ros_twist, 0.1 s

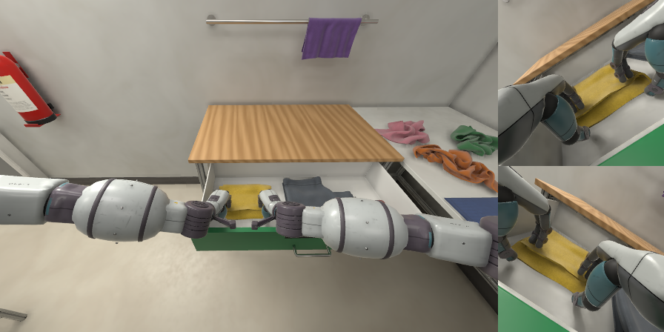R 663 -62 33, 18 9 -98, 97 11 19, 44, tips 21 26 153, 30 90 155, 6 90 154. L 660 98 35, 18 -9 -98, -98 8 -18, 44, tips 21 -26 153, 30 -90 154, 6 -90 154. Base. Head 0 42. Camera 237 0 672, 74 0 -67, 0 -100 0

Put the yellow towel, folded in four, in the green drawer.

right_twist: {linear: {x: 0.003, y: -0.002, z: -0.019}, angular: {x: 0.00, y: 0.00, z: 0.00}}
right_gripper: {position: 0.044}
right_thumb: {thumb_x: 0.000, thumb_y: 0.000, thumb_z: 0.000}
right_index: {index_x: 0.000, index_y: 0.000, index_z: 0.000}
right_middle: {middle_x: 0.000, middle_y: 0.000, middle_z: 0.000}
left_twist: {linear: {x: 0.000, y: -0.001, z: -0.014}, angular: {x: 0.00, y: 0.00, z: 0.00}}
left_gripper: {position: 0.044}
left_thumb: {thumb_x: 0.000, thumb_y: 0.000, thumb_z: 0.000}
left_index: {index_x: 0.000, index_y: 0.000, index_z: 0.000}
left_middle: {middle_x: 0.000, middle_y: 0.000, middle_z: 0.000}
cmd_vel: {linear: {x: 0.000, y: 0.000}, angular: {z: 0.00}}
head: {pan: 0.00, tilt: 0.00}
